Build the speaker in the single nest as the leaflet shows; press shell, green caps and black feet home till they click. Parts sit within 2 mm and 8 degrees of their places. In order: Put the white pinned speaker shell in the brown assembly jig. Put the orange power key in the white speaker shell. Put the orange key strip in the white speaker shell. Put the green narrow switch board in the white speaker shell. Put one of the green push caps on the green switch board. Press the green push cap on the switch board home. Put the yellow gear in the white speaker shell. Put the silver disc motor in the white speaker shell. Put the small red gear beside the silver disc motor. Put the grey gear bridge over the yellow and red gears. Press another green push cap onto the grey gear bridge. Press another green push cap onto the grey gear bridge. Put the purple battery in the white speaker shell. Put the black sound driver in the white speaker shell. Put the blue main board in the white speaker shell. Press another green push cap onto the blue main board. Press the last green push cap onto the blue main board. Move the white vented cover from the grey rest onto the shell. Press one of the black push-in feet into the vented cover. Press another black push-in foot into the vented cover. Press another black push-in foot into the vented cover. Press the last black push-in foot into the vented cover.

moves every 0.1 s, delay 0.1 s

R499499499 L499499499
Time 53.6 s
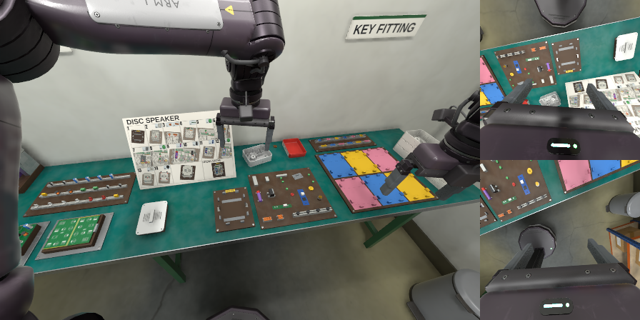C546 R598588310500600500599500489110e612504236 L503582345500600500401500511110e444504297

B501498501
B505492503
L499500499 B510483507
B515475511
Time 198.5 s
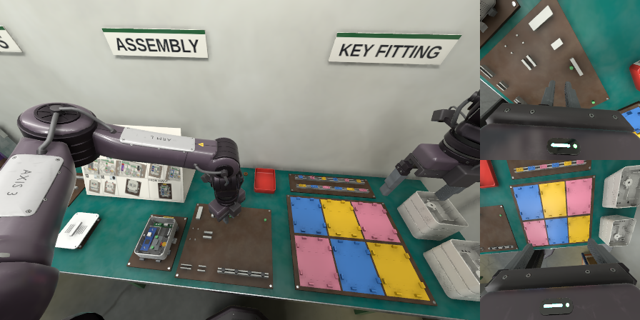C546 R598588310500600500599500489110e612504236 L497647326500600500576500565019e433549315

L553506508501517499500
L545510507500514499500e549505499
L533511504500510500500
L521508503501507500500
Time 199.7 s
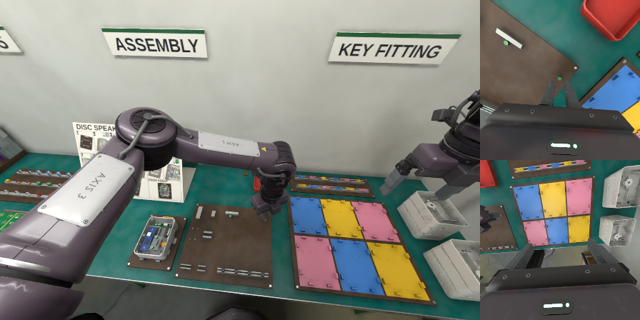C546 R598588310500600500599500489110e611504236 L523652330500600500591500542019e457551314

hold
hold
hold
L499509499
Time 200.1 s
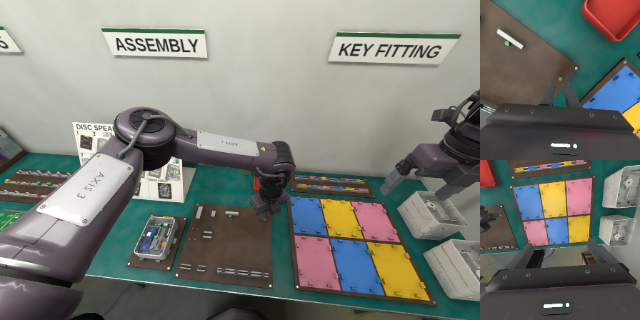C546 R598588310500600500599500489110e612504236 L523652330500600500591500542019e457551314

L499518499
L499519499
L500515499
L499509499
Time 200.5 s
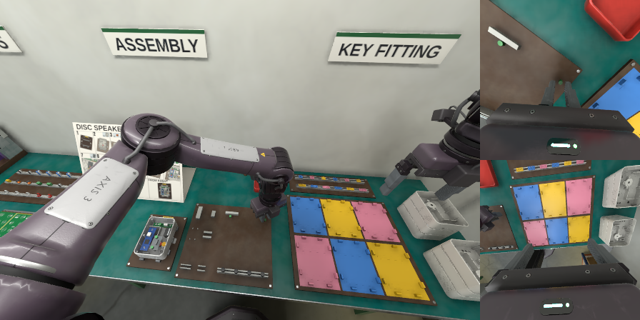C546 R598588310500600500599500489110e611504236 L523659330500600500591500542019e459556314

L499504499
hold
hold
L499499499500500499481
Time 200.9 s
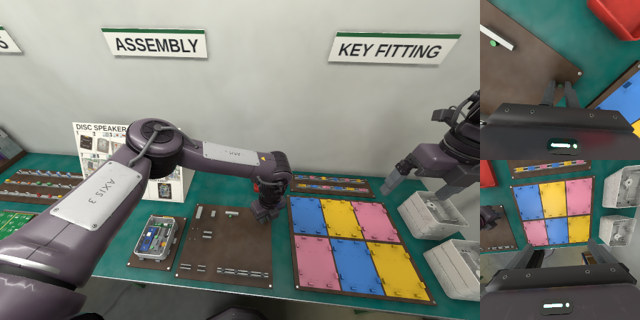C546 R598588310500600500599500489110e612504236 L523661330500600500591500542019e459557314

hold
L499499499500500500500
hold
hold
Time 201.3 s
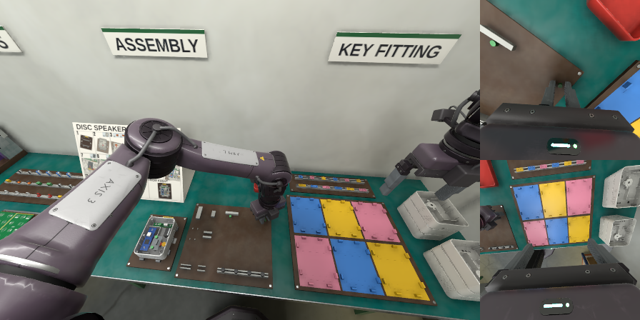C546 R598588310500600500599500489110e612504236 L523661330501600500591499542012e459557314

hold
hold
hold
L499494499
L497486499
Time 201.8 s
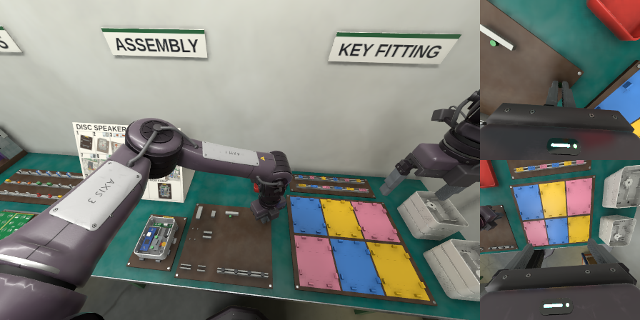C546 R598588310500600500599500489110e612504236 L523660330501600500591499542008e458556314

L487476498500502500500
L474471496500504500500
L460475494500506500500
L449484493500507500500e454483500
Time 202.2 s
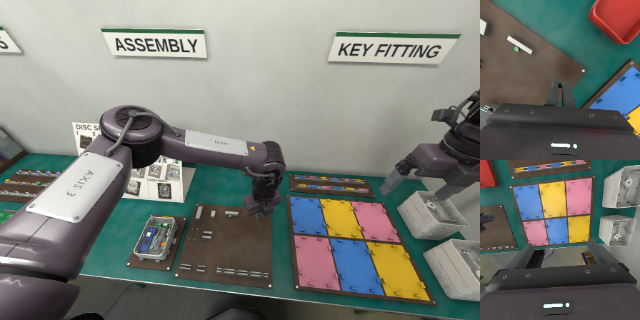C546 R598588310500600500599500489110e611504236 L513649329501600501593499537008e446549315

L442493493499508500500e450485496
L439498492499509500500
L438500492500510500500
L438499492500509501500
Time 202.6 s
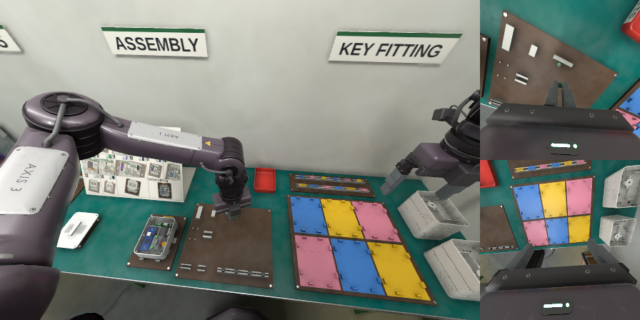C546 R598588310500600500599500489110e612504236 L491647326501600500597499526008e429544313

L438500492500509501500
L438500492500509500500e451494474
L438500492500509500500e449502468
L438500492500509500500e451509463
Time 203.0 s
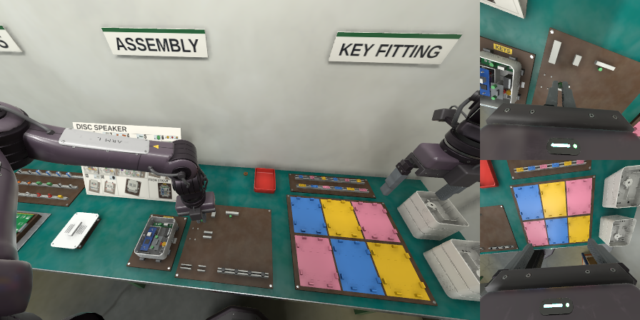C546 R598588310500600500599500489110e612504236 L464648323501600500599499512008e405542304

L438500492500510501500e455511459
L439499492500509501500e459514455
L444500492500508500500e467513456
L452500493500507500500e476506462
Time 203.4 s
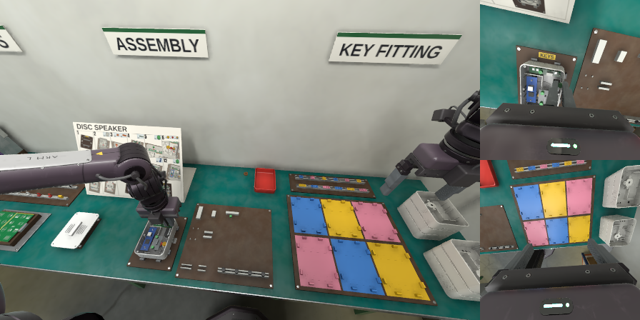C546 R598588310500600500599500489110e612504236 L435648320501600500600499497008e380548279

L466502496500506501500e486505476
L478504497500504501500e493504486
L489504498
hold
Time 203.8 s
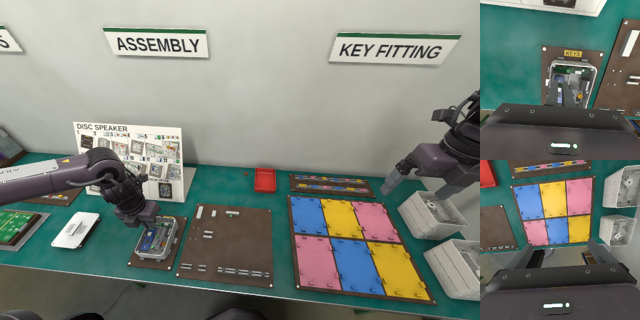C546 R598588310500600500599500489110e612503237 L424649319500600500600500491008e376549272

hold
hold
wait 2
L501499499
hold
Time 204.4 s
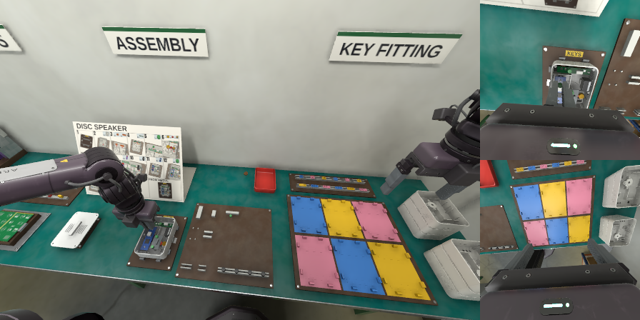C546 R598587310500600500599500489110e612503237 L424649319500600500600500491008e376549271

L501500499
hold
L500499499
hold
L500502499
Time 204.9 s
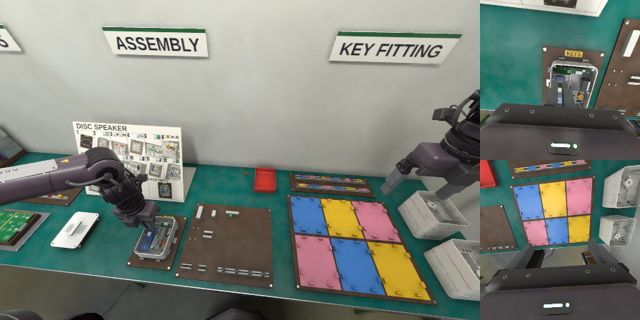C546 R598587310500600500599500489110e612503237 L424649319500600500600500491008e376549271

L500506499
L500508499
L500506499e500505502
L500504499e500507502
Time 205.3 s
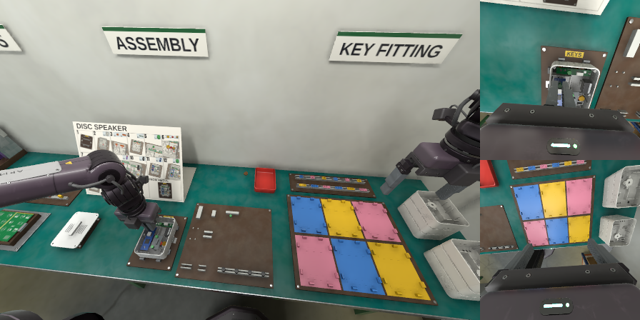C546 R598587310500600500599500489110e612504237 L424651319500600500600500491008e376549272

L500505499e501503502
L500505499
hold
hold
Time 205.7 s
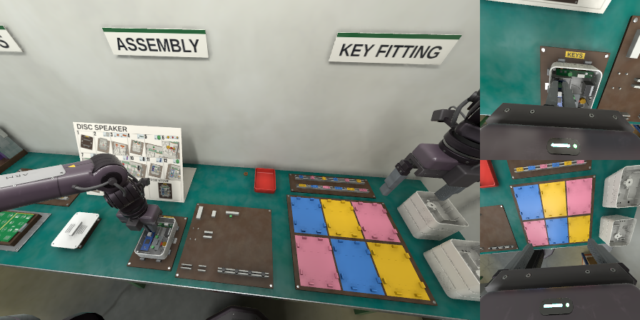C546 R598588310500600500599500489110e612504237 L424654319500600500600500491008e376552272

hold
L500502499
L500505499
L500507499
L500509499
hold
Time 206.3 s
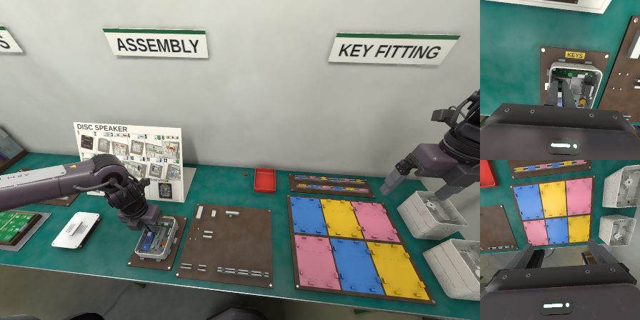C546 R598588310500600500599500489110e612504237 L424654319500600500600500491008e376552273

hold
L500504498
L500500498500500500510
L500500498500500500504
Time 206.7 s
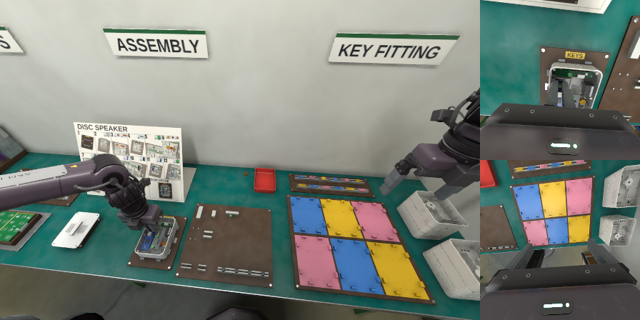C546 R598588310500600500599500489110e612504238 L424654319500600500600500491008e376552274

hold
hold
hold
hold
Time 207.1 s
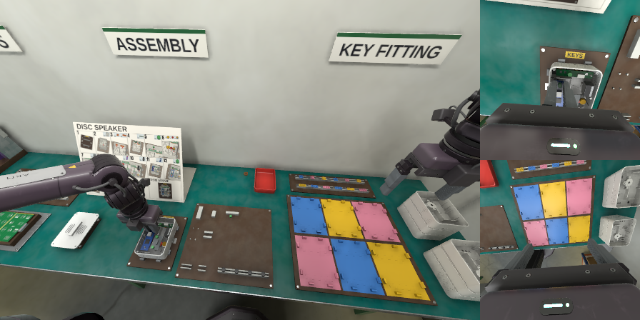C546 R598588310500600500599500489110e612504237 L424654319500600500600500491012e376552273

L500499500
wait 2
L500499499
hold
L500499499
L500497499
L500493499
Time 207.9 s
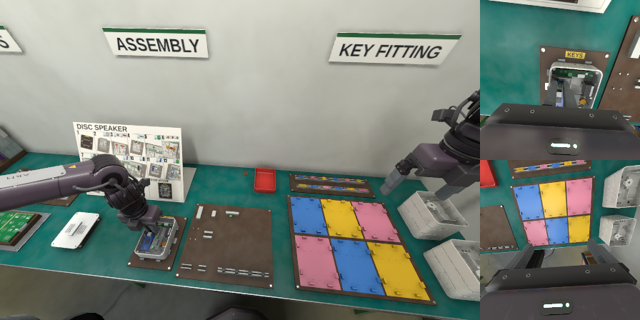C546 R598588310500600500599500489110e612504237 L424654319500600500600500491012e376552273

L500489499
L502484499500500500506
L511477501
L522474504
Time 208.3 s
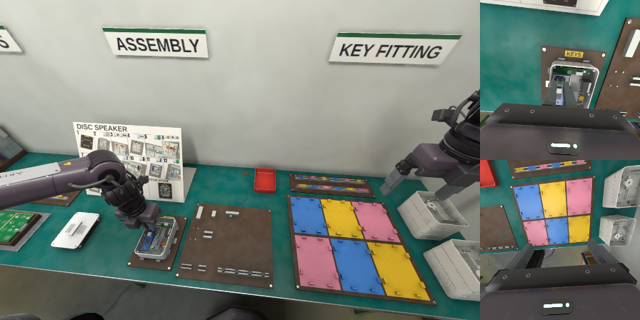C546 R598588310500600500599500489110e612504237 L425648319500600500600500491012e376551272

L535483507
L547494509e527490543
L553500510e532491546
L556500511500500499500e538494545
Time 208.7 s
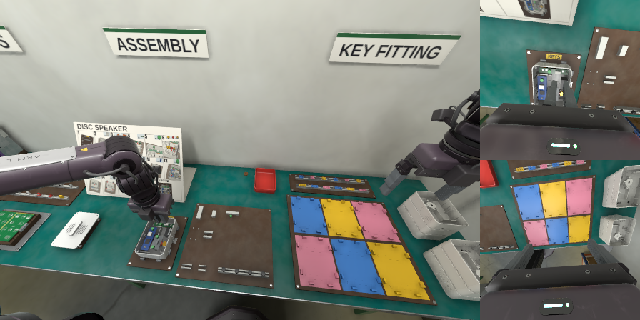C546 R598588310500600500599500489110e612504237 L439642322500600500600500491012e383547283

L556499510e540497541
L556500510e544499538
L556508510e548504535
L555515511
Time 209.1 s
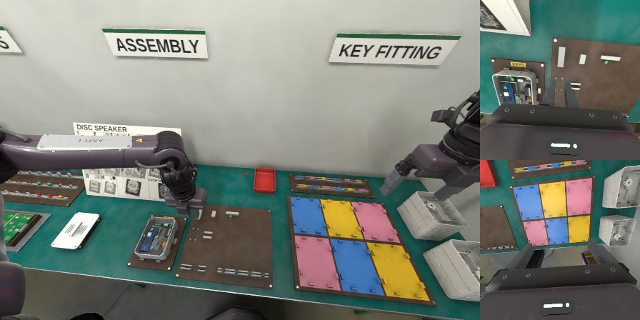C546 R598588310500600500599500489110e612504236 L463643327500600500600500491018e400546301

L549516510
L543514508
L531511505
L519508503
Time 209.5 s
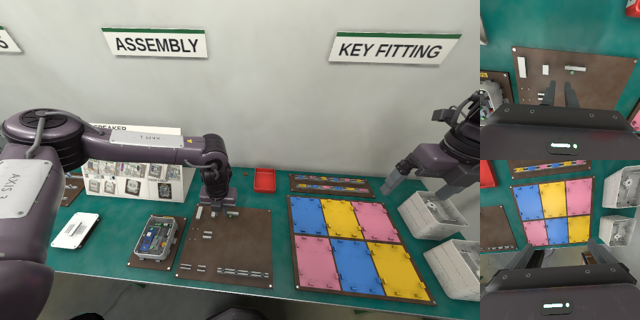C546 R598588310500600500599500489110e612504236 L485649331500600500600500491018e420550312

L508504501
hold
hold
hold
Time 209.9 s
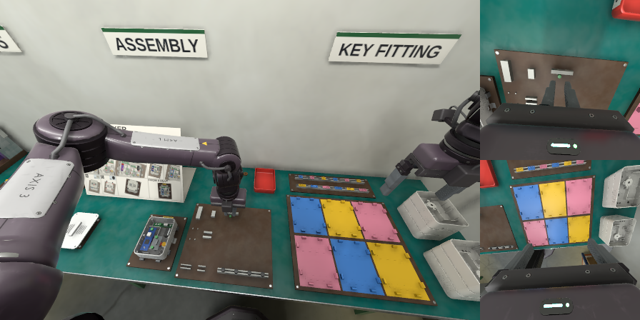C546 R598588310500600500599500489110e612504236 L491652332500600500600500491018e426552313

hold
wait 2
L498499500
hold
L498500499
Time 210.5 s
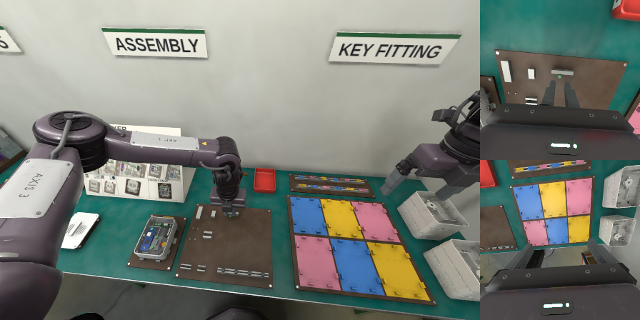C546 R598588310500600500599500489110e612504236 L491652332500600500600500491018e425552313

hold
hold
L499508499
L499517499
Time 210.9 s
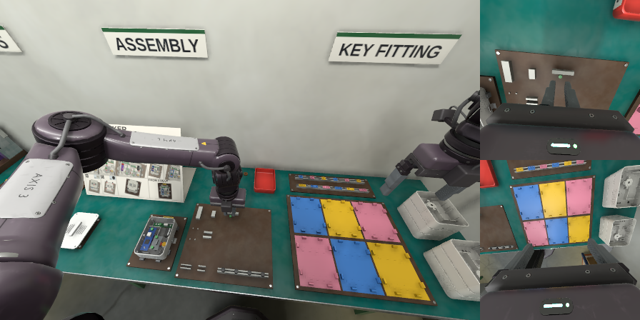C546 R598588310500600500599500489110e612504236 L490652332501600500600500491018e425552313

L499519499
L499515500
L499509499
L499504499
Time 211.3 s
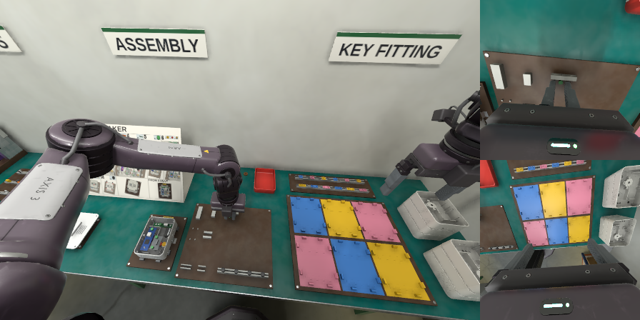C546 R598588310500600500599500489110e612504236 L490660332500600500600500491018e427556313

L499501499
hold
L499499499500500500482
hold
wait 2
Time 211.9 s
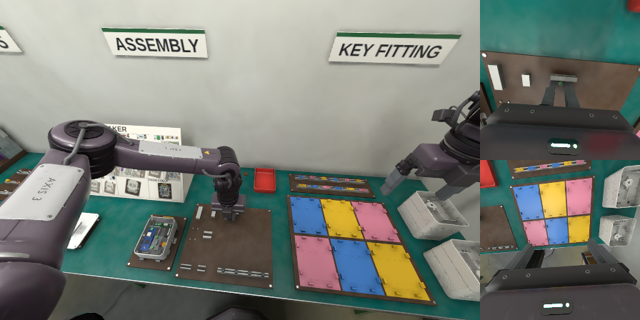C546 R598588310500600500599500489110e612504236 L490660332500600500600500491018e427557313

hold
hold
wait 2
L499494499
L497487499500499500500
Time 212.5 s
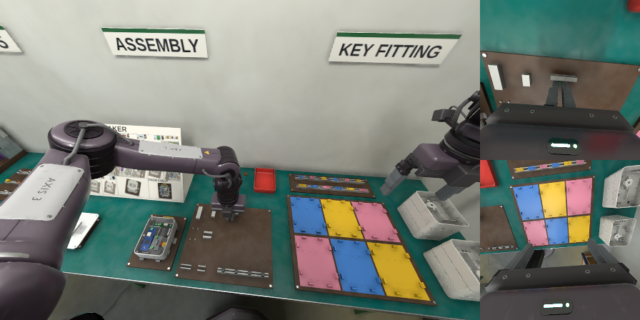C546 R598588310500600500599500489110e612504236 L490660332500600500600500491008e427557313

Re499499503 L488477495500493500500e486486497
L477470489500485500500
L464475483500476500500
L453485479500469500500
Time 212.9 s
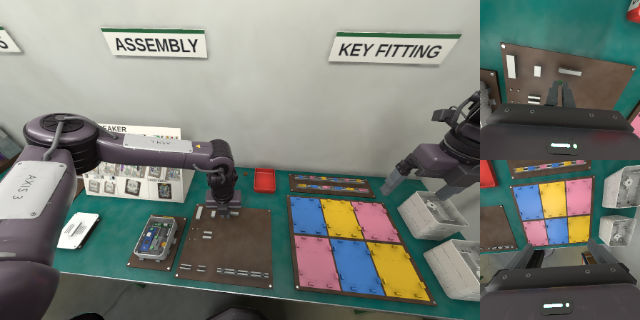C546 R598588310500600500599500489110e612504236 L483650329500600501600499507008e415551310

L447493478500465500500
L444498476499463500500
Re499499503 L443500475499462500500e451501461
L443500475499462500500
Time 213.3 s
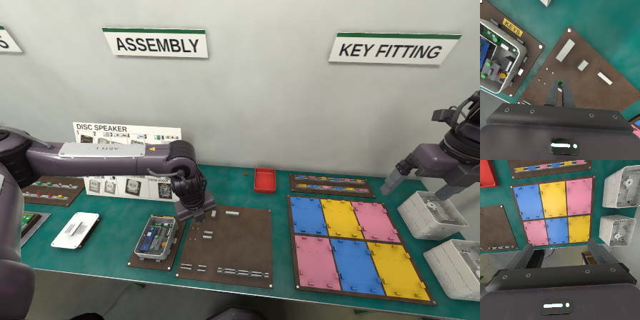C546 R598588310500600500599500489110e612504236 L460648320501600500582499557008e392552295

L444499475500462500500
L444500475500463501500
L449500477499466501500
L456500481499470500500
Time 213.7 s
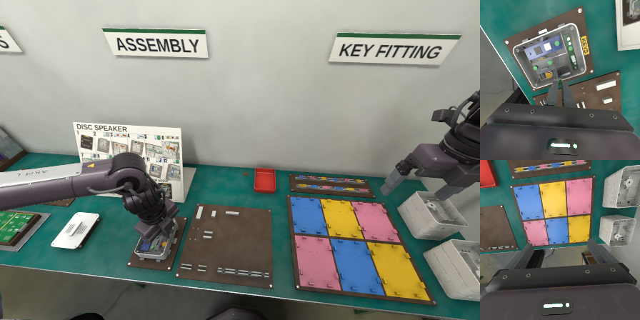C546 R598588310500600500599500489110e612504237 L436648309500600500538499593008e376554271

L469503486500479500500
L480505491500487501500
L490503495500493501500
hold
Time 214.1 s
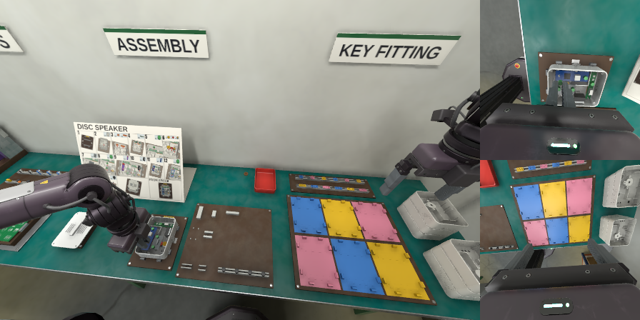C546 R598588310500600500599500489110e612504237 L425649305500600500511500599008e372555260

hold
hold
hold
hold
L501500500
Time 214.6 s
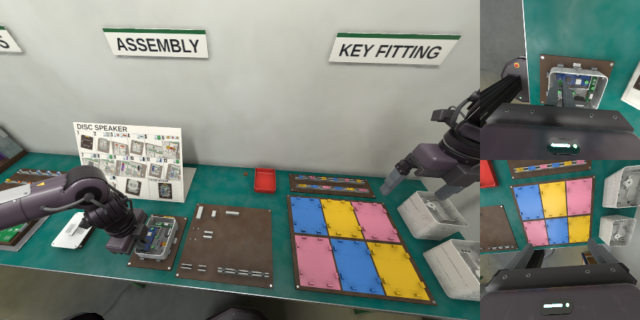C546 R598588310500600500599500489110e612504237 L424649304500600500509500600008e372555259

L502500500
hold
hold
hold
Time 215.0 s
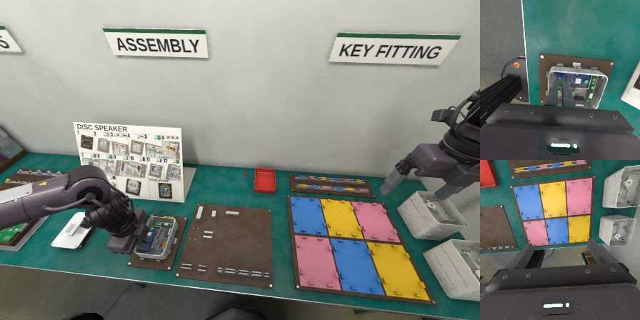C546 R598588310500600500599500489110e612504237 L424649304500600500509500600008e372555259

L500504499
L499508499
L499507499
L500505499
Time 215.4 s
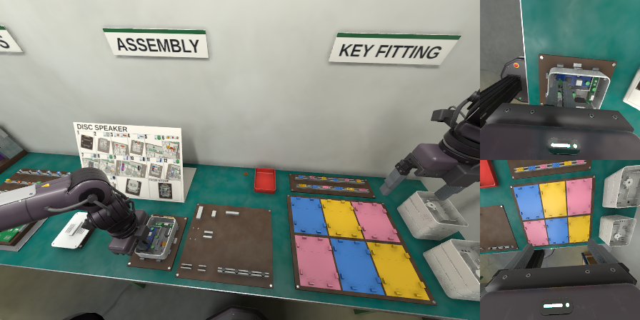C546 R598588310500600500599500489110e612504237 L424651304500600500509500600008e372555260

L500505499
L500505499
L500503499
hold
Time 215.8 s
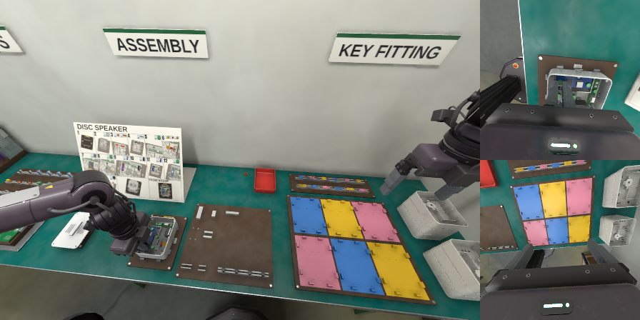C546 R598588310500600500599500489110e612504237 L424653305500600500509500600008e372555261

hold
hold
L499503499
L499504499500500500500
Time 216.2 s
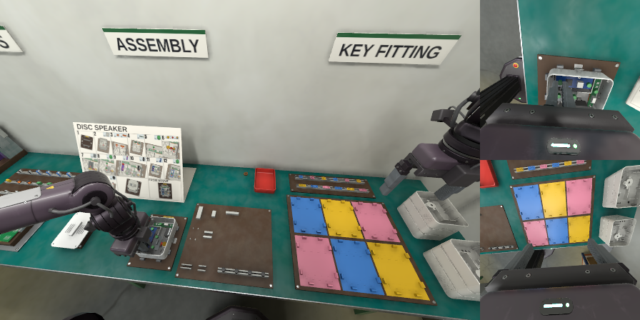C546 R598588310500600500599500489110e612504237 L424654304500600500509500600008e372555261

L499506499
L499508499
L499508499
hold
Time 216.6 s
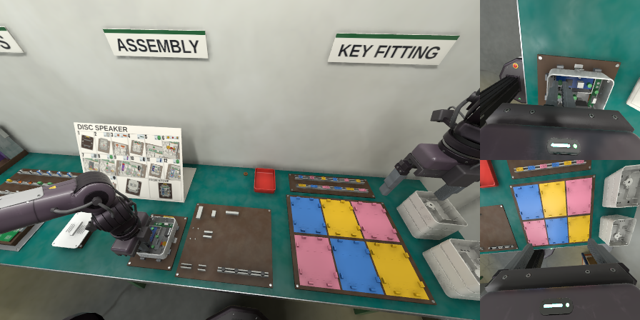C546 R598588310500600500599500489110e612504238 L424654305500600500509500600008e372556262

hold
L499504499
L499500499500500499510
L499499499500500499504
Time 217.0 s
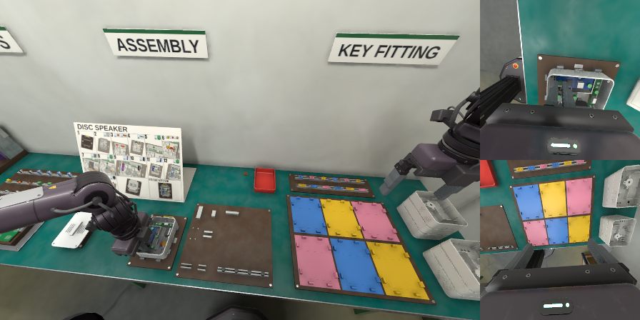C546 R598588310500600500599500489110e612504238 L424654305500600500509500600008e372556262

hold
hold
hold
hold
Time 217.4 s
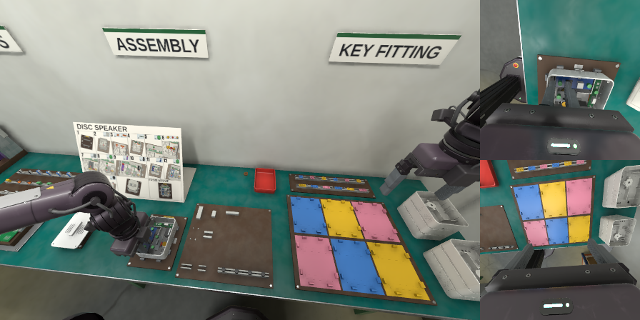C546 R598588310500600500599500489110e612504237 L424654304500600500509500600012e372555261

hold
hold
L500497499
L500493499
L500489499
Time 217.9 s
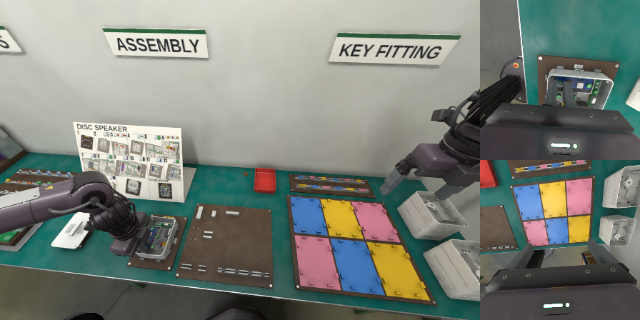C546 R598588310500600500599500489110e612504237 L424653304500600500509500600012e372555260

L499484500500501500514
L489478502500507500500
L477475504500515500500
L464483507500524500500
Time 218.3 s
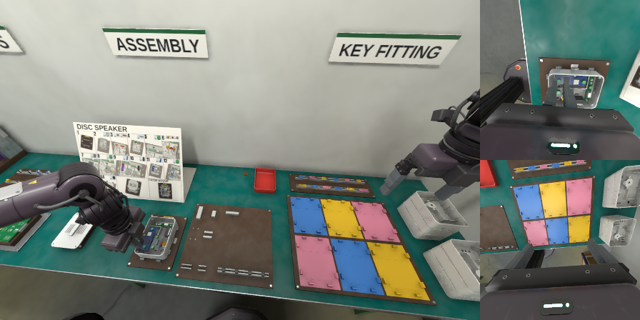C546 R598588310500600500599500489110e612504237 L420646305501600500517500599013e371555257

L453494510500531501500
L446499512500535501500
L444500513500538500500
L443500513501539500500e500503491
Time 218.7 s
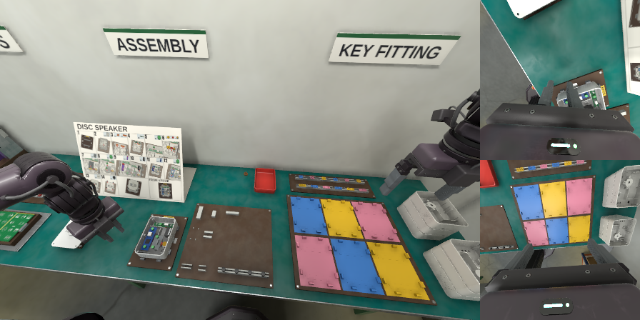C546 R598588310500600500599500489110e612504237 L397643311500600500566500576026e370554246

L443501512501539500500e501503497
L443507512500539500500e501500505
L444514513501539501500e502498513
L450516511501535501500e501499516
